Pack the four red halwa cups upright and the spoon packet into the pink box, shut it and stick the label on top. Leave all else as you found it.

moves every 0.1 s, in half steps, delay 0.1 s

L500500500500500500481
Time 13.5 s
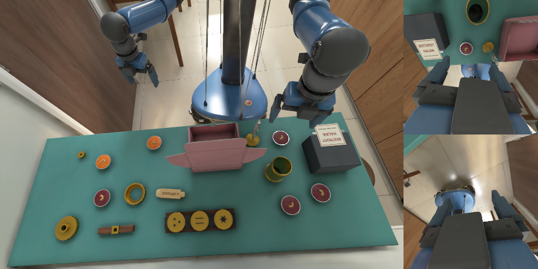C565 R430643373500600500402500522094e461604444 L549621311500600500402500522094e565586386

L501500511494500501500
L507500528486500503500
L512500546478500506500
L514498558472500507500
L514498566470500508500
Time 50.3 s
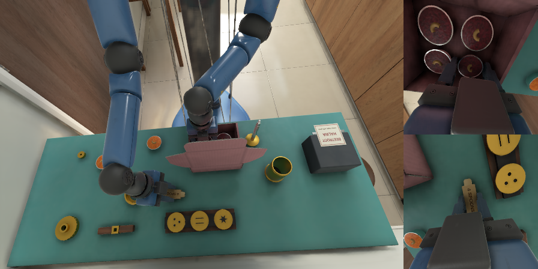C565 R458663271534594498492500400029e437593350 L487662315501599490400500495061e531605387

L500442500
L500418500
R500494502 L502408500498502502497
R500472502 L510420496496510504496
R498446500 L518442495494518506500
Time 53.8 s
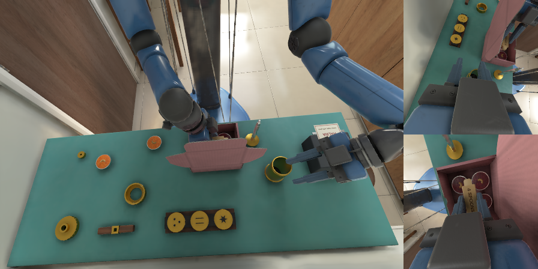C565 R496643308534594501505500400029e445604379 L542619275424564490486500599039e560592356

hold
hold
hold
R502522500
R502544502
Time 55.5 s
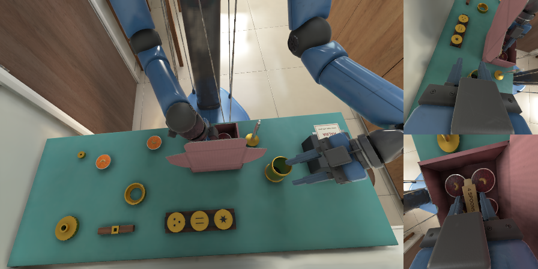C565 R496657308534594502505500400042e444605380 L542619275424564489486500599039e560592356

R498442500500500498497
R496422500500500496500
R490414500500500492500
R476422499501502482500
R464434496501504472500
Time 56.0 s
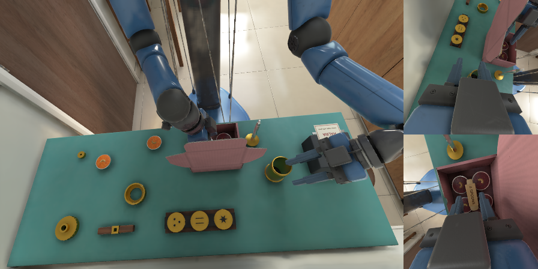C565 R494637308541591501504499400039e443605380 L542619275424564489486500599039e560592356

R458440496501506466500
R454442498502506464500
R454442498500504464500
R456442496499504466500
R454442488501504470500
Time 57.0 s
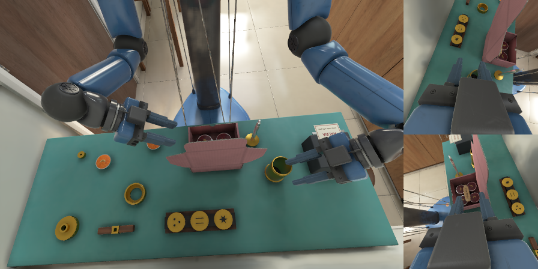C565 R467608296577564497497500400039e431601368 L542619275424564489486500599039e560592356

R462512412
R476518413
R485518429
R490514452
R495508476
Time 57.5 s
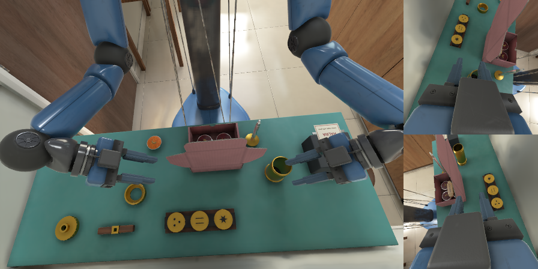C565 R459612273577564498497500400039e427593351 L542619275424564489486500599039e560592356

hold
R500500500
hold
hold
hold
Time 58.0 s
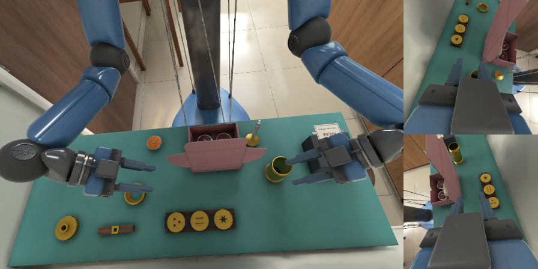C565 R459612272577564498497500400039e427592350 L542619275424564489486500599039e560592356

B496498500
B484494500
B470489500
L496492510 B462486500
B463486500
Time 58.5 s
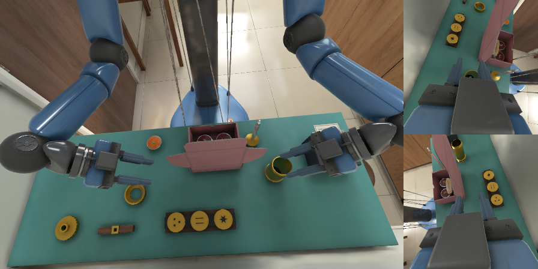C565 R455613282576564498497500400039e422592361 L538620285424564490486499599039e555592367

B472489500
B488495500
hold
hold
hold
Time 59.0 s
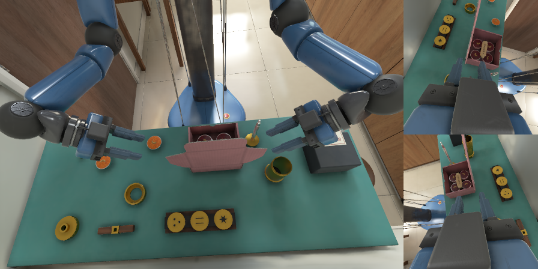C565 R451612289577564498497500400039e419592368 L534620293424564489486500599039e552592374

hold
hold
hold
hold
hold
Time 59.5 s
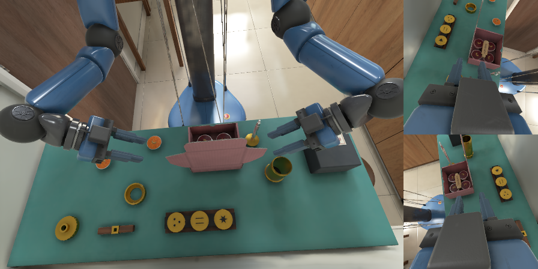C565 R450612291577564497497499400039e419592368 L534619294424564489486500599039e552592374

hold
R520518497 L484514495 B500500500
R536532500500498500500 L464522498500502500500
R544540502 L454528498500504500500
R550544498500498500500 L452530494500504500500
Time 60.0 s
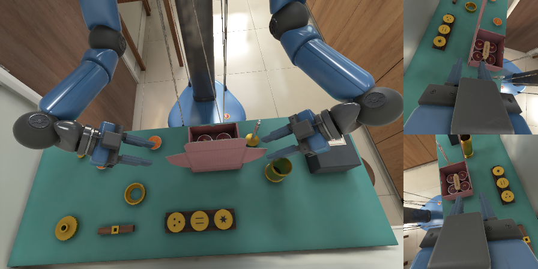C565 R458618289577564498498500400039e422593369 L527624292424564491488500599039e550592374

R552548494500498500500 L460530492
R552548492500498500500 L470524493500502500500
R544540496500498500500 L486512497
R532528499
R516514501
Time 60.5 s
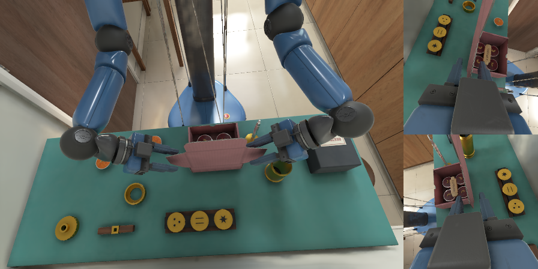C565 R470630288577564500500500400039e427593368 L521629291424564492489500599039e547592374

hold
hold
R500500500500500500461 L498500500500500500461
R500500500
hold
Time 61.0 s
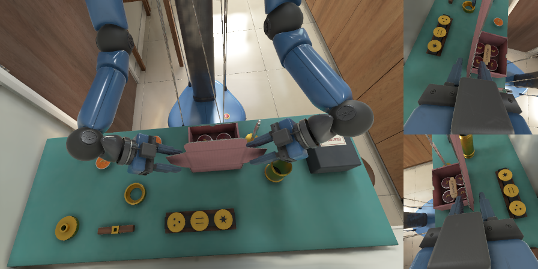C565 R471631288577564500500500400039e427593368 L521629291424564492489500599039e547592374

hold
hold
hold
hold
hold
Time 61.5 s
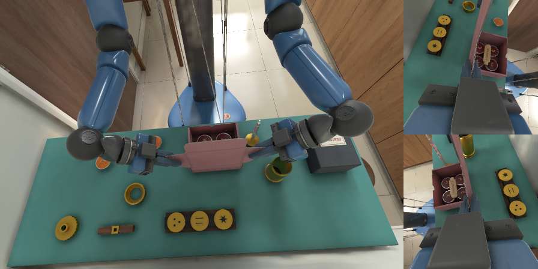C565 R471630288577564500500500400005e427593368 L521629291424564492489500599005e547592374

hold
hold
R500498502500508500500 L500498502500490500500
R500500504500518500500 L500498504500480500500
R502500506500528500500 L500500506500474500500
R502500508500534500500 L498500508500468500500
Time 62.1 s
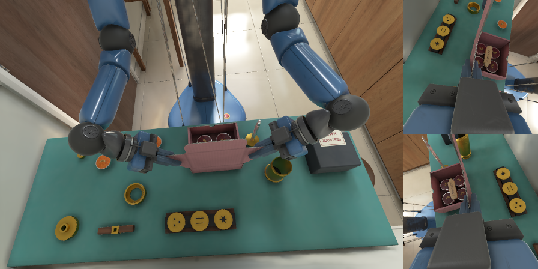C565 R471630289576564491487500401005e427596374 L521629291425564482477500597005e546596380

R502500508500534500500 L498500508500466500500
R502500506500534500500 L496500508500466500500
R502500506500536500500 L496500506500464500500
R504500506500536500500 L496500506500464500500
R504500506500536500500 L496500506500466500500
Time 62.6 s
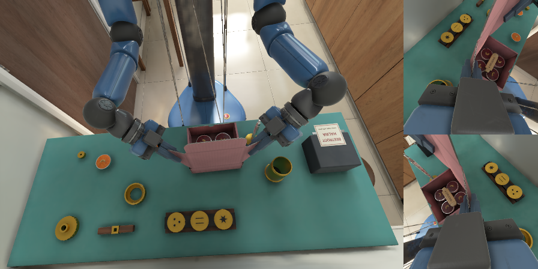C565 R471630291569564466455500411005e429603390 L520629293436564458445500584005e541603395

R504500506500536500500 L494500506500466500500
R504500506500534500500 L494500506500464500500
R504500504500534500500 L494500506502466500500
R506500504500534500500 L494500504502466500500
R506500506500534500500 L494500504500466500500
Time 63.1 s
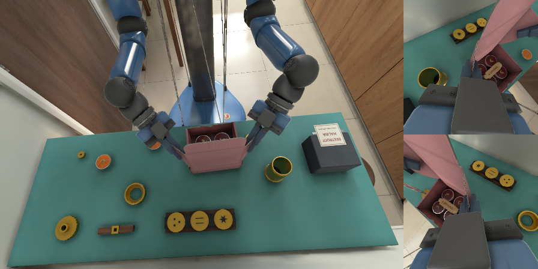C565 R473630292553564445428500431005e430606403 L518629295453564439420500560005e537606409

R506500506498534500500 L494500506498466500500
R506502506496534500500 L494502506496466500500
R506502506496534500500 L494502508496466500500
R506502506496534498500 L494502508496466502500
R506502506494534498500 L494502506494466502500
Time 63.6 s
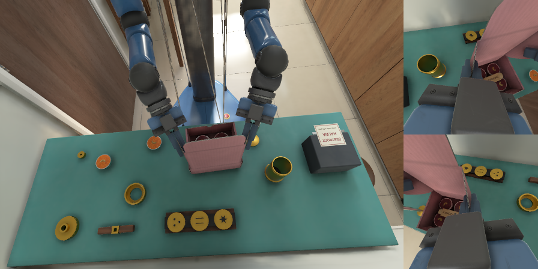C565 R474631294532562428409499459005e430607411 L517629297477561425405501530005e535607419

R506502506494534498500 L492504506494468502500
R506502506494534498500 L492504508494468502500
R506502506492534498500 L492504508494466504500
R506504506492532498500 L492504506492468504500
R506504506490530496500 L494506508490470504500
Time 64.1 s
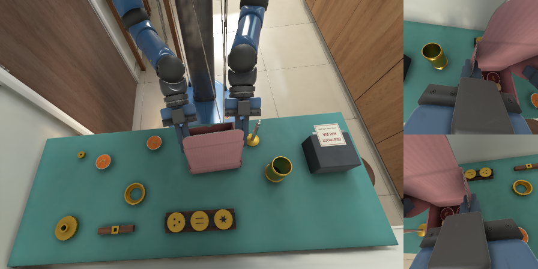C565 R476631296508555417400500490005e430607413 L515629298502555416400501498005e536607424

R504506510484522495500 L495508512484480503500
R499508514476512497500 L497510516476490503500
R497512518470504499500 L499514520470494501500
R497514520468502501500 L501516522468498501500
R499516520470500501500 L501518522470500501500
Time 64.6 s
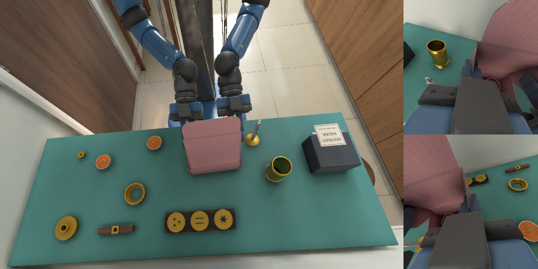C565 R476634300500532405400503501005e427607418 L514632303511531406401498488005e539607431

R499516516472500499500 L501518518472500501500
R498514510478500499500 L499518514478500501500
R500510506484500501500 L500514510486500501500
R502506504 L500510506494500502500
hold
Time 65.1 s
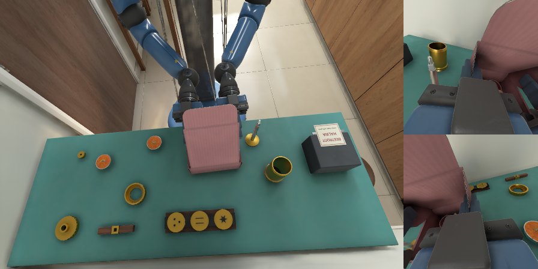C565 R476636304500512401400504500005e426607420 L514634306511511401401496489005e541606434

R500500498502500500500
hold
hold
L500500500500500500500
hold
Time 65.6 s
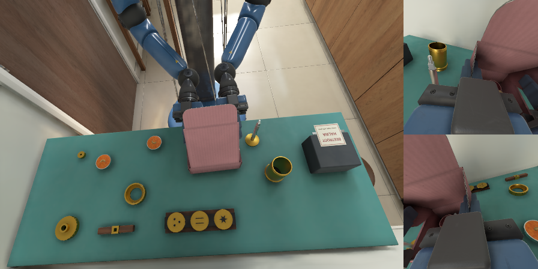C565 R476637304500512401400505500005e426607420 L514634306511511401401497488005e541606433

hold
hold
L500500500500500500500
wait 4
L500498500500500500519
hold
hold
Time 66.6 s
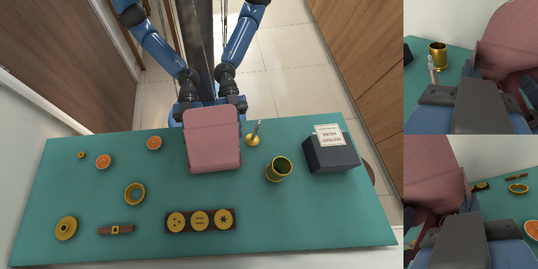C565 R476637303501513401400505500005e425607420 L514634306511511401401497488005e541606433

hold
hold
hold
L499500514502500502500
L498498542
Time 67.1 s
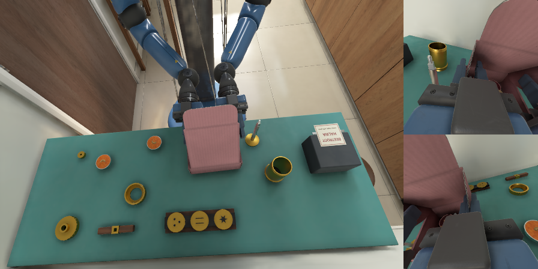C565 R476637303501513401400504500005e426607420 L513634309511512401401496488024e541606434

L495494570502502500500
L490486584502502498500
L491476572506504492500
L490464540513510481500
L489458516517512473500
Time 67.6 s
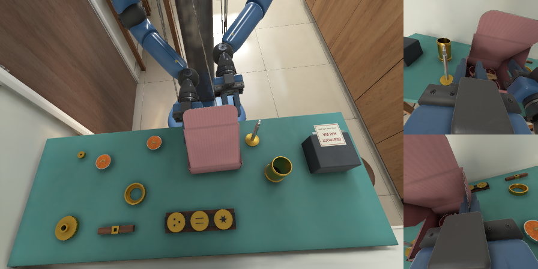C565 R476636303500513401400504500005e426607420 L511628325507519402400507494024e552602446

L490458508519512471500
R500500500 L492458508519514471500
L494456510519514473500
L493456512519512473500
L491456512519514471500
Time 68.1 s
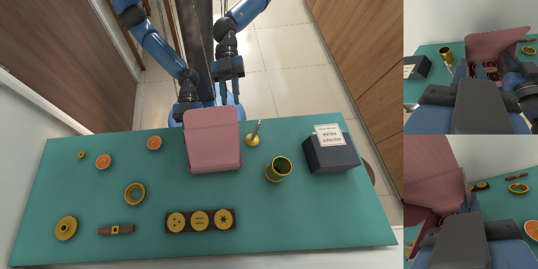C565 R476637303500513401400504500005e426607420 L508616328503536407406533510024e554602448

L492456510521514471500
L492458510521514471500
L492458510519514471500
L494458508519514471500
L494462504519516471520
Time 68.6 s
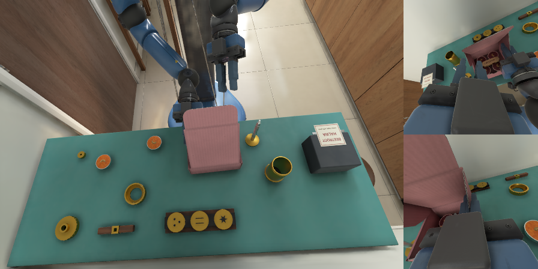C565 R476637303500513401400504500005e426607420 L506605331502551414419551529024e549604441

L492470498517516473500
L490478490517518475500
L491486480517520475500
L489492474515522475500
L487494471515524477500
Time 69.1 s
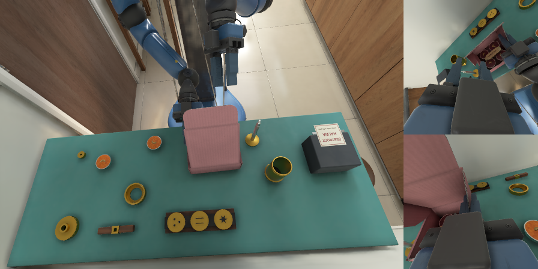C565 R476637303500513401400504500005e426607420 L504600327502564423441563551044e539607428

L489496470515524477500
L489498470515524477500
L489496470517524477500
L489496470517524477500
L489496470515524477500
